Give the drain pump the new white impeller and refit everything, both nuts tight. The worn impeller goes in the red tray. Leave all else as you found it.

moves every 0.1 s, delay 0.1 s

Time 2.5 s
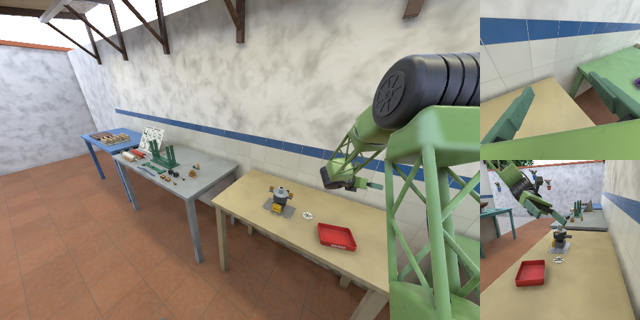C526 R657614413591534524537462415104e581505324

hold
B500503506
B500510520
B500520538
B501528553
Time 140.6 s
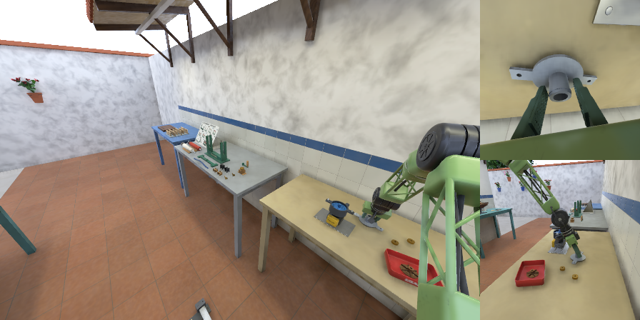C526 R688681423524590536417500555045e631537337

hold
hold
hold
R500500500500500500494
hold
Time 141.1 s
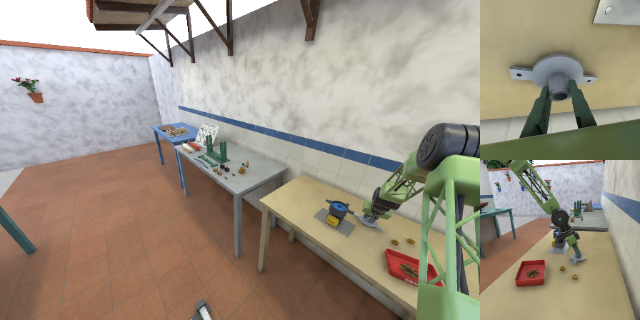C526 R688681423524590536417500555031e631537337

hold
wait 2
R500495500
R500488500
R500474500
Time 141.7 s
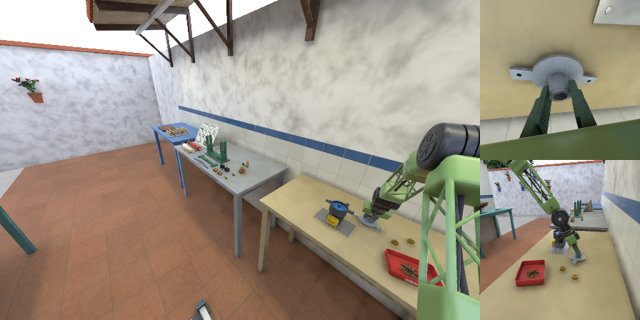C526 R688680423524590536417500555031e630536337

R499462500
R497452500
R492450500500499500500
R479456502500498500500
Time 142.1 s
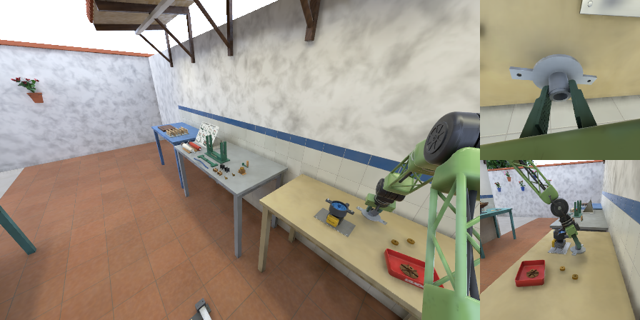C526 R687666423524590536417500555031e626528331

R465463503500496500500
R454472503500495500500
R450478502500495500500
R447484503500494500500
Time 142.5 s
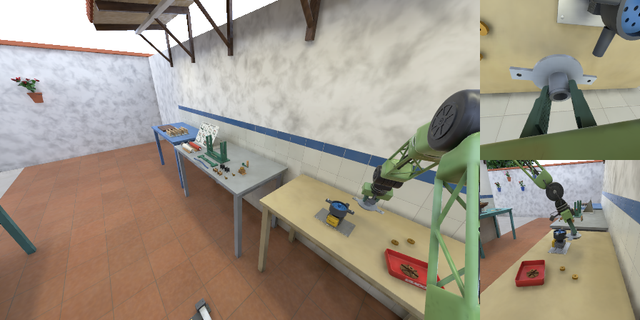C526 R674649424522590537414500551031e615517325

R446490504499494500500
R447495503499494501500
R450500503500494501500
R461505502500495500500
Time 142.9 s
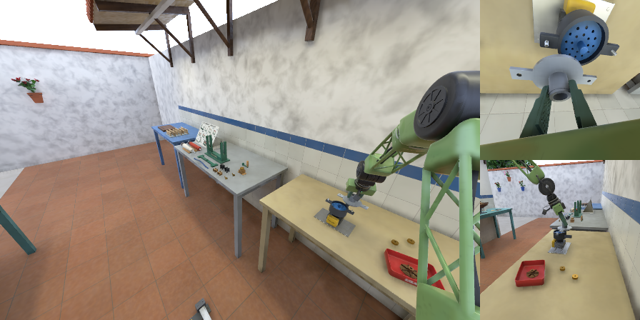C526 R652644426519590539410500543031e603510323

R474508502500496500500
R489507501
R497502500
hold
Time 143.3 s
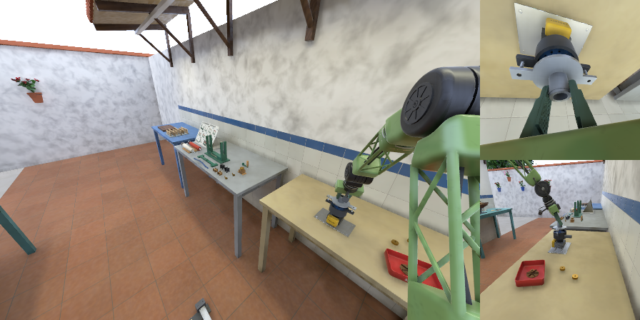C526 R640647426517590540408500538031e597509324

hold
hold
hold
R500502500
R500505500
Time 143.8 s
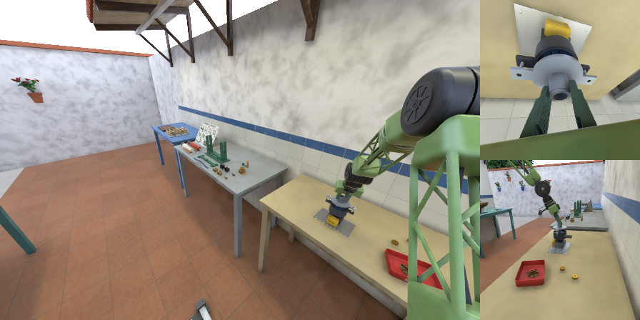C526 R640647426517590540408500538031e597509325

R500506500
R500506500
R500505500
R500506500
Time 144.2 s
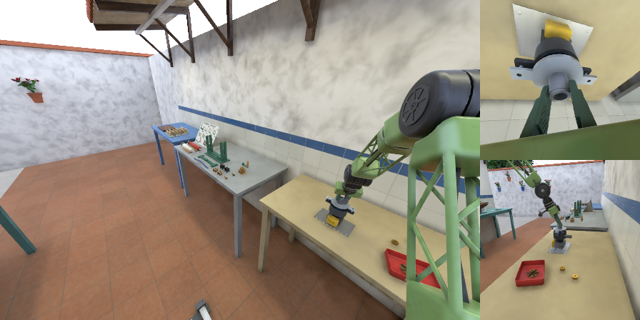C526 R640649426517590540408500538031e598510326

R500505500
R500505500
R500506500
R500506500
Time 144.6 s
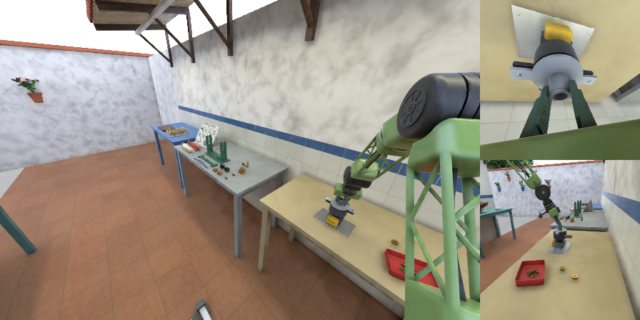C526 R640652426517590540408500538031e598511327

R500505500
hold
R500500500
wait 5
R500500500500500500515
hold
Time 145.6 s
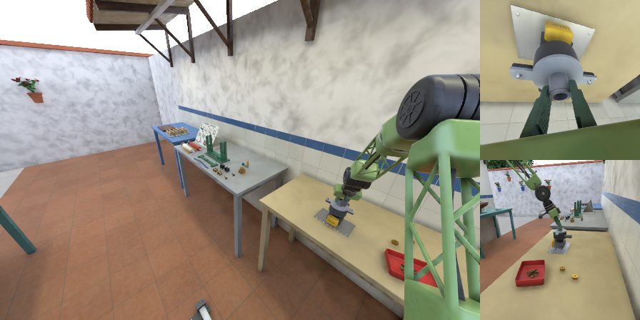C526 R640653426517590540408500538031e598512327

hold
hold
hold
R500492500
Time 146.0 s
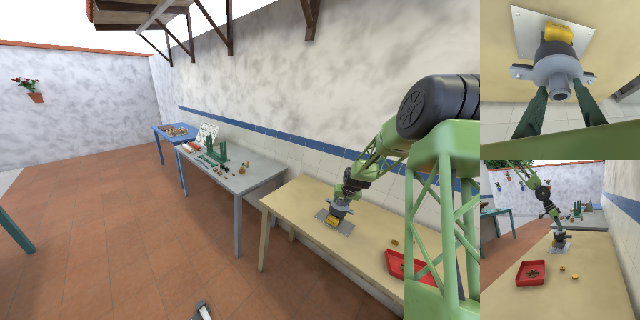C526 R640653426517590540408500538046e598512327

R500479500
R504472497498497499500
R511476492495491497497
R523489485492486495497
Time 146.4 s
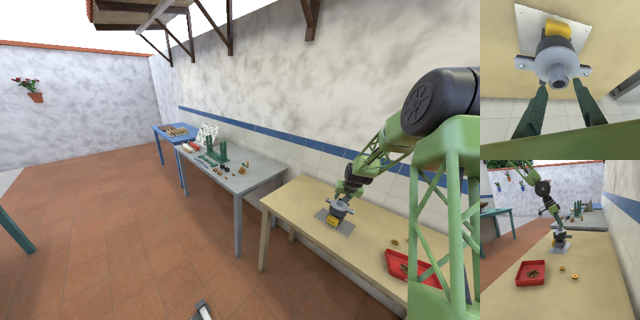C526 R640645426516591539407501537046e597509324

R534503477490482494500
R540515472488480495500
R542522471488478495500
R541526472488477496500
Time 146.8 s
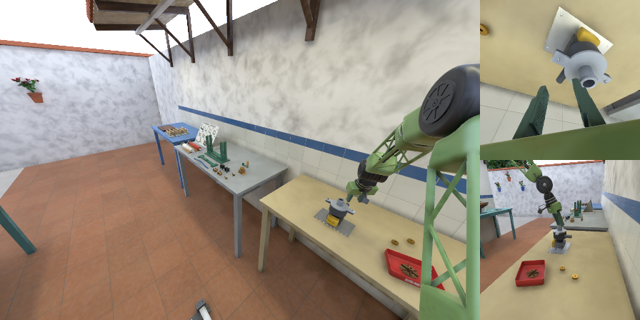C526 R653645417515594530401512512043e604509321

R540528472488477497500
R539529472489477498500
R538529473489477499500
R538530473490476500500
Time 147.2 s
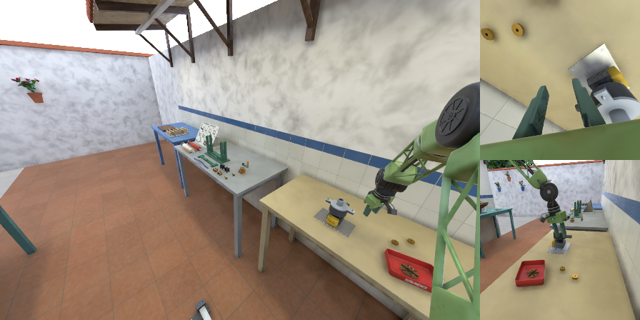C526 R670657405511598518404515476043e618516322

R537532474490476501500
R536531473491476502500
R535530475492476503500
R530526479494480503500
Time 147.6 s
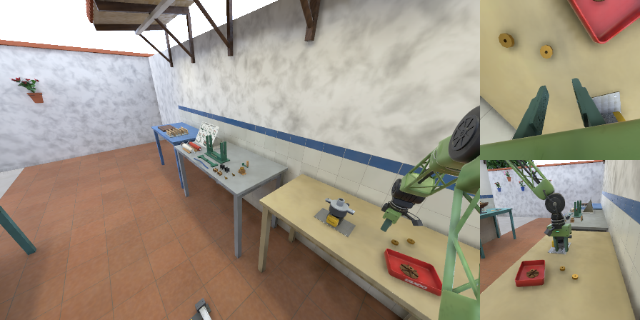C526 R685670393504600507419507442043e632526324

R522520485496485502500
R512510491497491501500
R505504496
hold
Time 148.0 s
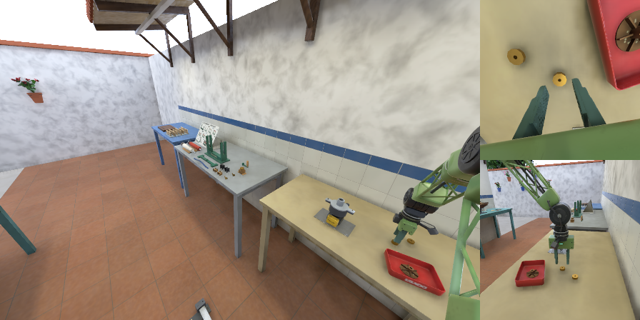C526 R695679386500600500434500425043e642533325

hold
hold
R499510500500500500495
R499520499
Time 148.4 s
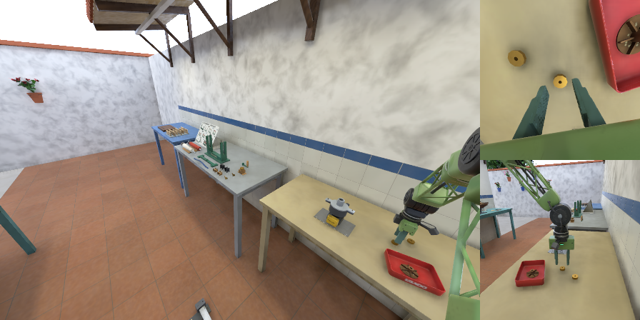C526 R695679386500600500434500424043e642534325

R500523500
R500516500
R500509500
hold
